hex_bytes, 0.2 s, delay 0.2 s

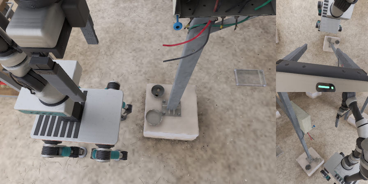R -124 303 198, 0 100 0, 8 0 100, 128. Camera 1498, -5 91 41, 100 5 0

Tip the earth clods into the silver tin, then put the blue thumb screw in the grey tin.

8017FF915800800800000
